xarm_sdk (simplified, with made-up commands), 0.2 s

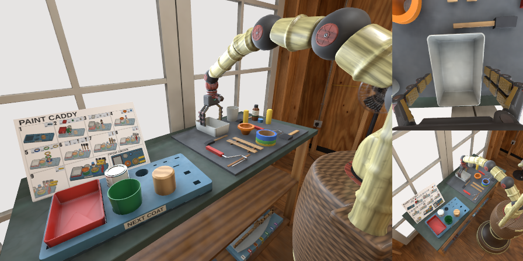R 815 153 906, 0 0 -100, -37 93 0, 132. Base. Camera -153 516 1278, 89 -24 -38, -27 -96 -4
arm.set_servo_cartesian([815.4, 152.9, 906.2, -179.9, 0.2, -158.3])
arm.set_gripper_position(848)
base.move(0.0, 0.0, 0.0)

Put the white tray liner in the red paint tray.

arm.set_servo_cartesian([815.3, 152.9, 906.5, -179.9, 0.3, -158.3])
arm.set_gripper_position(764)
